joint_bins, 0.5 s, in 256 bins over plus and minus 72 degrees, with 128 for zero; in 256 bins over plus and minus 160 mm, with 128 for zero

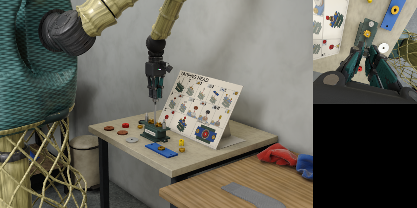R joints 133 26 25 131 -80 -36 -7, 543 -164 209, 0 0 -100, -99 11 0, 14. Torso joints 829. Base. Camera -811 -1478 708, 69 67 -28, 70 -72 1

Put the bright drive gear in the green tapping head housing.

127 127 127 128 126 129 129 0 128 128 128 128
